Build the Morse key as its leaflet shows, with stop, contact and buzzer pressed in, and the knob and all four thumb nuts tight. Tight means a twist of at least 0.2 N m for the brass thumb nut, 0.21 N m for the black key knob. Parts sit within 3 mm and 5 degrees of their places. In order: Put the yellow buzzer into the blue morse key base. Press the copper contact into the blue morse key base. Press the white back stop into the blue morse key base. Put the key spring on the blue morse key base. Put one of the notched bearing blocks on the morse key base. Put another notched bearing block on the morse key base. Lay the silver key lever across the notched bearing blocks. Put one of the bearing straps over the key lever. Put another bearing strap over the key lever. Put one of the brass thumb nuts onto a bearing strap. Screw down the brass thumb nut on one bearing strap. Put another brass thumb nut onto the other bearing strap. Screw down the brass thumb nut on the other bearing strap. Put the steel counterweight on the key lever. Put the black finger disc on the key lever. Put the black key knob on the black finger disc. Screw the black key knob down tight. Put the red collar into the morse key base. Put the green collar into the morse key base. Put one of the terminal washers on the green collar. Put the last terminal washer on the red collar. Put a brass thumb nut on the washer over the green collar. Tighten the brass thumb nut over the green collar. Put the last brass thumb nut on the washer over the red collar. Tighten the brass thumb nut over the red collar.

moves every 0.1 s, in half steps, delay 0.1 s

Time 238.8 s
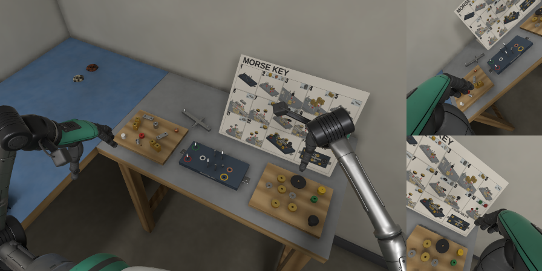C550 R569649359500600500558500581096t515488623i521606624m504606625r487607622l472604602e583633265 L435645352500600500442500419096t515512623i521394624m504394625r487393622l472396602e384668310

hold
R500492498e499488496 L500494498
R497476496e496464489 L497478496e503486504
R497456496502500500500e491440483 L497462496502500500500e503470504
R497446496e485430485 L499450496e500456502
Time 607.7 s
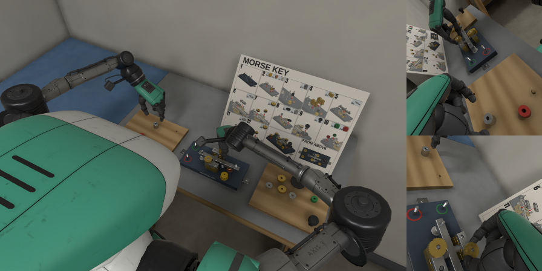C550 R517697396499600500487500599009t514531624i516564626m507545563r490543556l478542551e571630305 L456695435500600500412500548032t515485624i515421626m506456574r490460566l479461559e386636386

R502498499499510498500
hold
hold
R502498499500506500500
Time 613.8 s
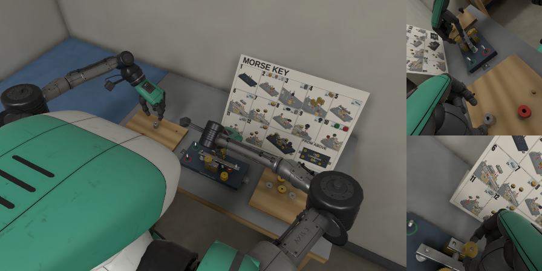C550 R518697396500600500555500583012t514528624i516567626m507545562r490543556l478542551e564632315 L456695435500600500412500548022t515479624i515427626m506456574r490460566l479461559e386636386

Rt501492500i500507499m500499504r500499504l500499503 Lt500499500i499502500m501500500
Rt500491500i499510499m500499506r500499503 Lt500499500i500502500
Ri499507499m499500507r500498506l501498506 Lt500495499i500505499m500500499r500500499l500500499
Rt500497500i499501500m499500506r500499504l500499503 Lt500500501i500501500m500500501r500500501l500501500
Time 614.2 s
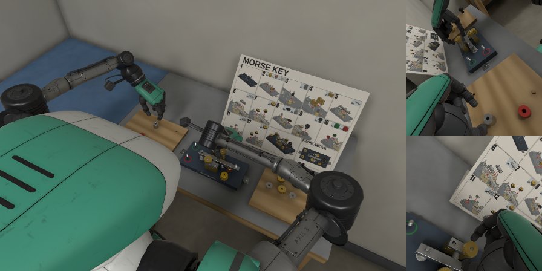C550 R518697396500600500555500583024t515521624i516575625m507544567r490542559l478541553e564632315 L456695435500600500412500548017t515477624i515431625m507457574r490460566l479461559e386636386

Rm500500505l500500503 Lt500500501r500500501
Rm500500504r500500502l500500502 Ll500500501
R500498500m500500502r500500502 Li500499500
R499494498m500500501r500500502
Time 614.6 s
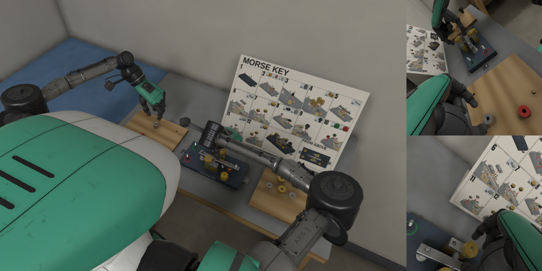C550 R518697396500600500555500583025t515519624i515575625m506544574r490541563l478540557e564632315 L456695435500600500412500548016t515476625i515432625m507457575r490460566l479461560e386636386

R499488498r500500502l500500501
R500482500l501499502e502486499 Lt500500499
R502476499
R502468499r500500501
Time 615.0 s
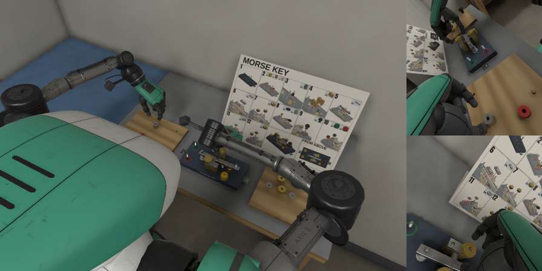C550 R518694396500600500555500583025t515519624i515575625m506544574r490541565l479539559e564630315 L456695435500600500412500548016t515475624i515431625m507457575r490460566l479461560e386636386

R505462497500496500500
R514460493500488500500
R531470486500480500500
R551484481500474500500e537488445
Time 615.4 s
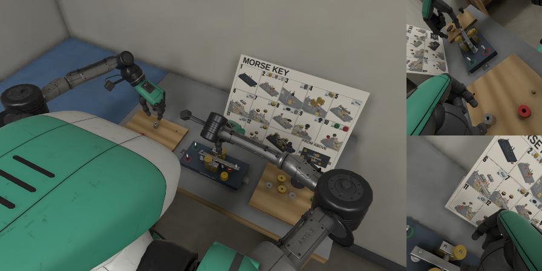C550 R520687395500600500550500587025t515519624i515575625m506544574r490541566l479539560e568627310 L456695435500600500412500548016t515475624i515431625m507457575r490460566l479461560e386636386

R560496476500470500500
R563500474498470501500
R565500473498468501500
R566498475501468502500
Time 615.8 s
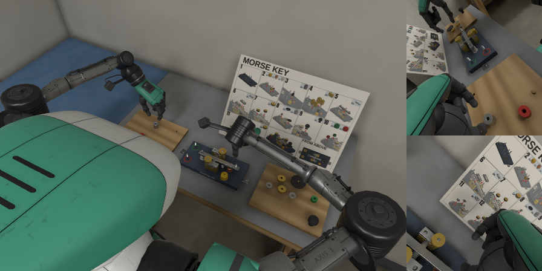C550 R533686390500600499530500595025t515519624i515575625m506544574r490541566l479539560e576626295 L456695435500600500412500548016t515475624i515431625m507457575r490460566l479461560e386636386

R568500474501468502500
R567502472500468500500e518498434
R567502472500468500500
R566500475500468500500
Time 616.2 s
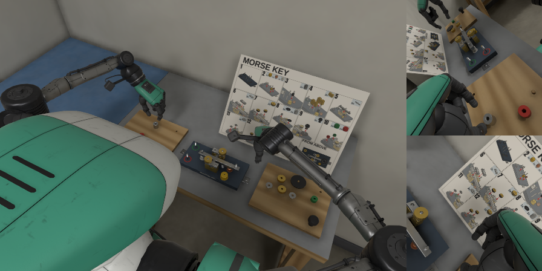C550 R547686384500600500506500600025t515519624i515575625m506544574r490541566l479539560e581627281 L456695435500600500412500548016t515475624i515431625m507457575r490460566l479461560e386636386

R566500475500468500500
R566500475500466500500 L500502500
R568502474500466500500 L500506500
R568502474500468500500 L500512500
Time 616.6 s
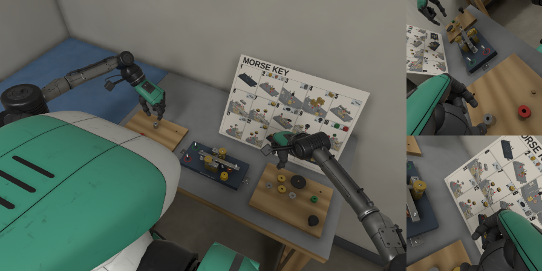C550 R562686379500600500481500598025t515519624i515575625m506544574r490541566l479539560e582629272 L456696435500600500412500548016t515475624i515431625m507457575r490460566l479461560e386636386

R566502475500468500500 L500516500
R564506476500468500500 L499518498
R552516482500472500500e499504503 L499520498
R532532488499476498500 L500520500
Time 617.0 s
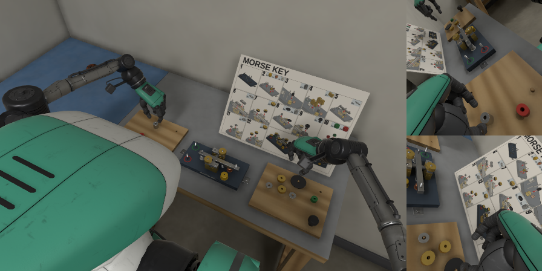C550 R576687374499600500459500591025t515519624i515575625m506544574r490541566l479539560e582631270 L456699435500600500412500548016t515475624i515431625m507457575r490460566l479461560e386638386

R516542492499484498500 L500520500
R507542496 L499522498
R502534499 L500518500
R499528498 L500516500
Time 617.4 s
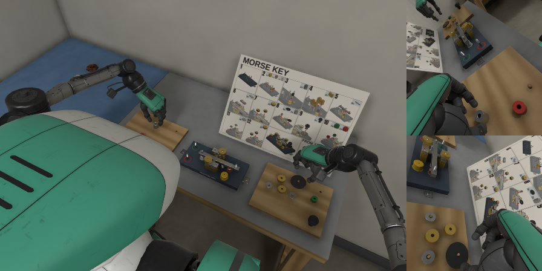C550 R579696373500600500451500587025t515519624i515575625m506544574r490541566l479539560e582633272 L456704435500600500412500548016t515475624i515431625m507457575r490460566l479461560e387640386

R499520498 L500514500
R500512500 L500508500
R498506501
L500500500
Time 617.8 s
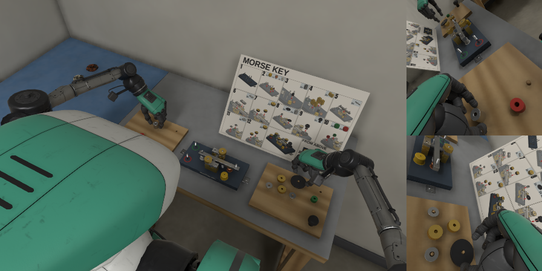C550 R579700372500600500451500587025t515519624i515575625m506544574r490541566l479539560e581634272 L456706435500600500412500548016t515475624i515431625m507457575r490460566l479461560e388640386

hold
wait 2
Lt500496500i500505500
Lt500490500i500510500
Lt500498500i500503499m500500499r500500499l500500499
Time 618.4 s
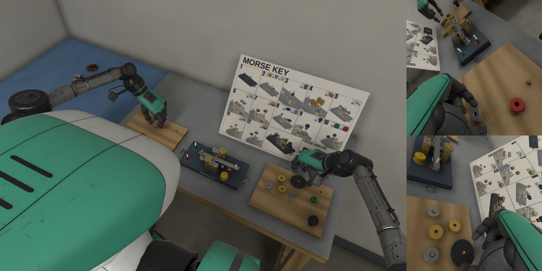C550 R579700373500600500451500587025t515519624i515575625m506544574r490541566l479539560e581634272 L456706435500600500412500548013t515473624i515434626m507457575r490460566l479461560e388641386

Lt501492499i501508498m500500497r500500498l500500498
Lt501489497i502511496r500500497l501500497
Lt501487496i502512496m500500497r500500497
Lt501487496i502512496m500500497r500500497l501499497
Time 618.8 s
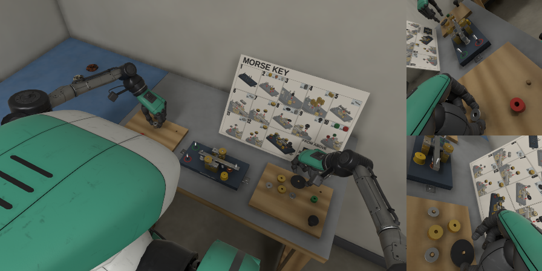C550 R579700373500600500451500587025t515519624i515575625m506544574r490541566l479539560e581634272 L456706435500600500412500548006t515469624i516439625m507457572r490460564l479461557e388641386

Lt501492498i501508498m500500497r500500497
Lt500496499i500504499m500500497r500500497l500500498
Lm500500497r500499497l500500498
Lm500500497
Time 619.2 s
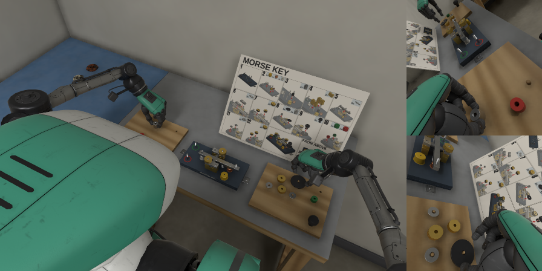C550 R579700373500600500451500587025t515519624i515575625m506544574r490541566l479539560e581634272 L456706435500600500412500548006t515469624i515439625m507456568r490460560l479460555e388641386

L500498500l500499499
L499494498
L499490498m500499499r500499499l500499499
L497486499
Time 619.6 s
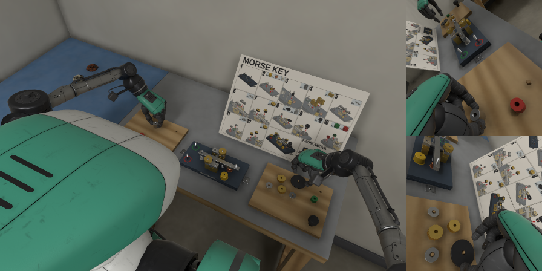C550 R579700373500600500451500587025t515519624i515575625m506544574r490541566l479539560e581634272 L456706435500600500412500548007t515469624i515438625m507456566r490459559l479459553e388640386

L498484501
L500484500
L500480500
L500470500
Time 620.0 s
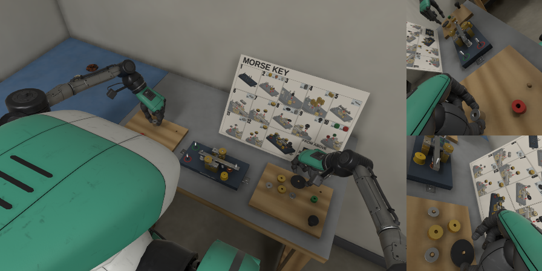C550 R579700373500600500451500587025t515519624i515575625m506544574r490541566l479539560e581634272 L456703435500600500412500548007t515469624i515438625m507455565r490458558l478459552e387639386

L504458498
L506448495
L519452481e494476501
L542464463
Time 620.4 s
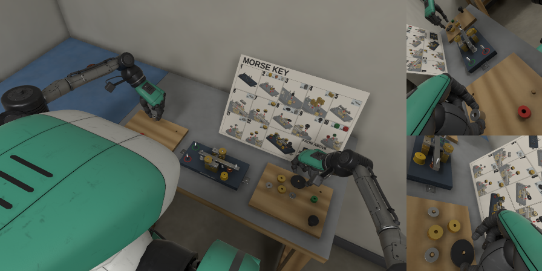C550 R579700373500600500451500587025t515519624i515575625m506544574r490541566l479539560e581634272 L457693434500600500412500548007t515469624i515438625m507455565r490458558l478459552e385635386

L556480451
L562492446
L562498446
L559498445e513496504
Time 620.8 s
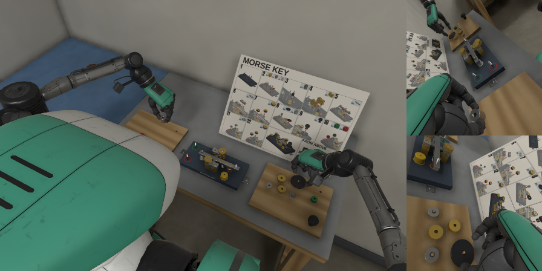C550 R579700373500600500451500587025t515519624i515575625m506544574r490541566l479539560e581634272 L470690424500600500412500548007t515469624i515438625m507455565r490458558l478459552e387634386

L561498444
L563500443t501495499i501506499
L563504443i501505499
L562502446e530496509
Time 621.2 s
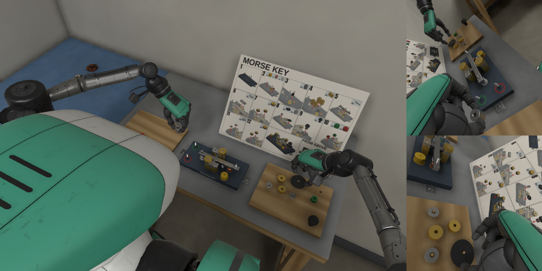C550 R579700373500600500451500587025t515519624i515575625m506544574r490541566l479539560e581634272 L483690412499600500412500548007t515469624i516439625m507455565r490458558l478459552e391634388

L558502452t500494499
L553502459i501506498
L545504465
L533512472
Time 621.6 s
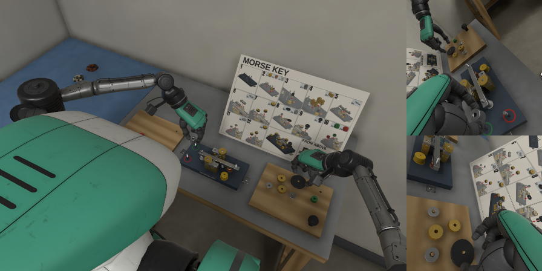C550 R579700373500600500451500587025t515519624i515575625m506544574r490541566l479539560e582635272 L496691402499600500412500548007t515469624i516439625m507455565r490458558l478459552e398634389

L524514481i500505499
L514510488
L506506495
hold
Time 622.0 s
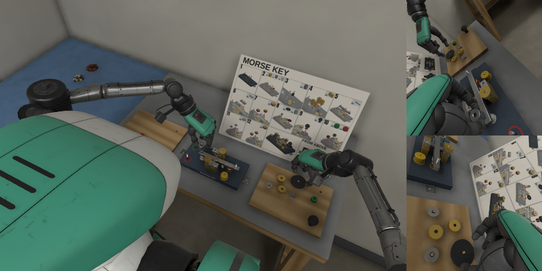C550 R579700373500600500451500587025t515519624i515575625m506544574r490541566l479539560e582635272 L500693398500600500412500548007t515469624i515438625m507455565r490458558l478459552e401635390

hold
hold
L501500497
hold
L501502497
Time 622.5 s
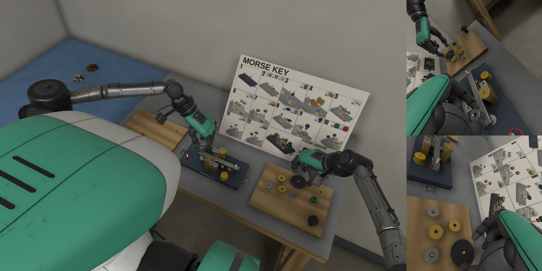C550 R579700373500600500451500587025t515519624i515575625m506544574r490541566l479539560e582635272 L500694398500600500412500548007t515469624i515438625m507455565r490458558l478459552e401635390

L502506499e502496499
L500508500
L498506501
L497508499
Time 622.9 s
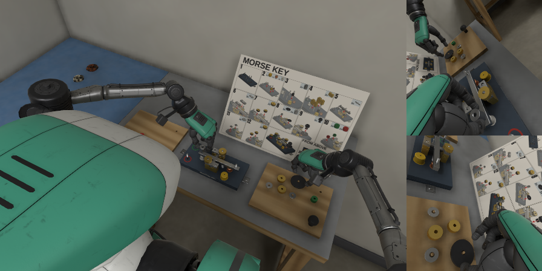C550 R579700373500600500451500587025t515519624i515575625m506544574r490541566l479539560e581634272 L501695398500600500412500548007t515469624i515438625m507455565r490458558l478459552e402635390

L500508500
L502508499
L502508499
L500508500
